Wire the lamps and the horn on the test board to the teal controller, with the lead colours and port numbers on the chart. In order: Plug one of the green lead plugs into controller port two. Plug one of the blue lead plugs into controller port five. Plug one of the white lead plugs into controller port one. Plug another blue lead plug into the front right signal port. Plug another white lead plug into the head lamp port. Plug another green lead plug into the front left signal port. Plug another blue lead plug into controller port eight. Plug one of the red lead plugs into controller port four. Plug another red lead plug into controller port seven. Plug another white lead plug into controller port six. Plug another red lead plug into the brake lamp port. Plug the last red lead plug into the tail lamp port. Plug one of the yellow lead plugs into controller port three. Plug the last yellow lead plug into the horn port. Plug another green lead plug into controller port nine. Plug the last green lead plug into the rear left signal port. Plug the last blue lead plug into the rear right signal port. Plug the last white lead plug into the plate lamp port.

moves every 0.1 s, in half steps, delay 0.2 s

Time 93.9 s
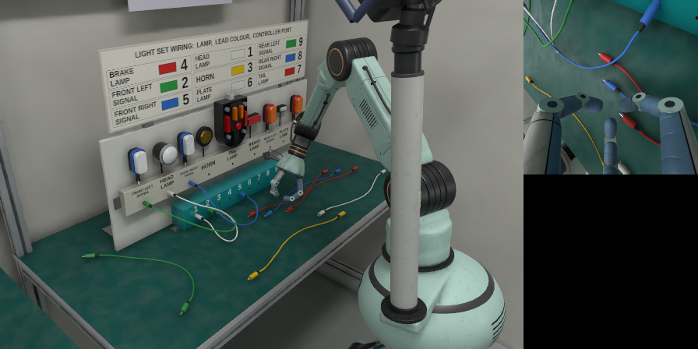C526 R515680572466586463555551567025t500479632i518510633m482510632e554560542

R500504500
hold
hold
R485506493
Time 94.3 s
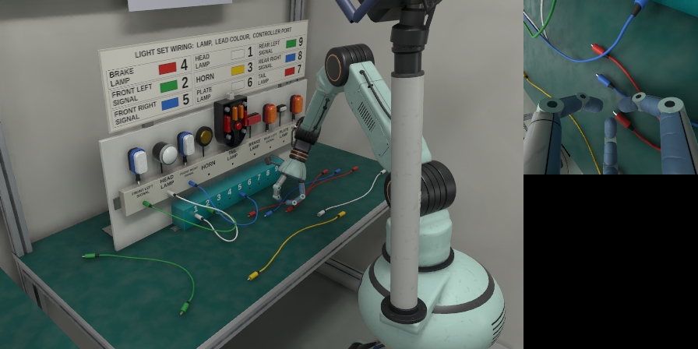C526 R516684573467586460555552566025t500479632i518510633m482510632e554563544

R470512486
R463518482501498498500
R463522482
R473526488
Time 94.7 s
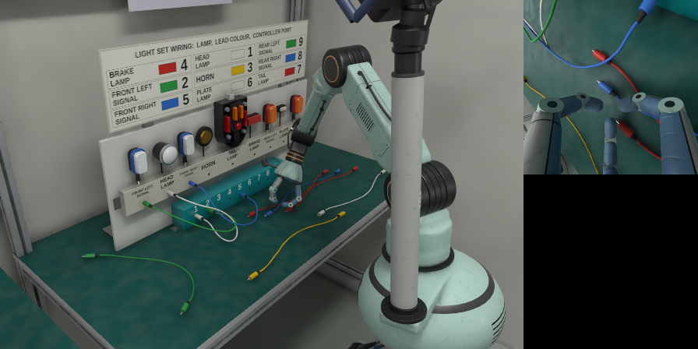C526 R512686571467586461555551566025t500479632i518510633m482510632e552564544

R484526492t500505500i496498500m504498500
R493520496
R497512500t500505500i496498500m504498500
R500508497t500504500i496498500m504498500
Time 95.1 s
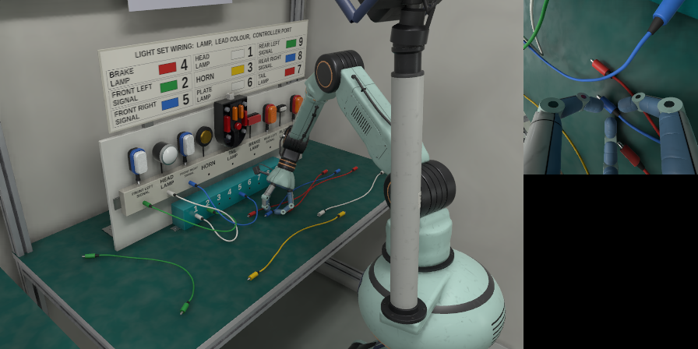C526 R507691568468586461555551567022t500482633i517510633m483510632e548567544

Rt500499500i496498500m504498500
R501508496m504497500
Rt500499500i499500499m501499499
Rt500503499i495498497m504498497
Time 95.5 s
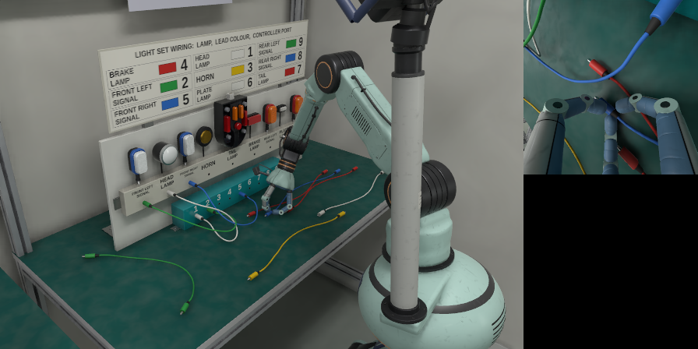C526 R506691569467586461555551567015t500485632i515508633m487508633e548568545

hold
hold
hold
R500502497m503498498
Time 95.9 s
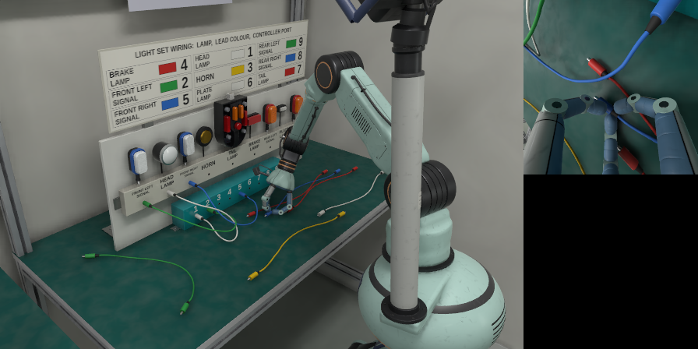C526 R507692569467586461555551567011t500486630i512506631m489507632e548568545

R500492497t500501501
R500472497
R498456499t500502500i497499499m503498498
R500468500
